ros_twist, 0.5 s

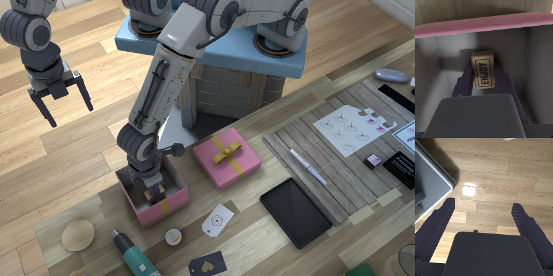R 645 -263 194, 0 0 -100, 71 -71 0, 80. L 726 -52 23, 0 0 -100, -71 -70 0, 27. Camera 1071 170 844, -55 -13 -83, -22 97 0

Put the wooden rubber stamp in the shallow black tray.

right_twist: {linear: {x: 0.000, y: 0.000, z: 0.000}, angular: {x: 0.00, y: 0.00, z: 0.00}}
right_gripper: {position: 0.080}
left_twist: {linear: {x: -0.001, y: -0.001, z: 0.160}, angular: {x: 0.00, y: 0.00, z: 0.00}}
left_gripper: {position: 0.000}
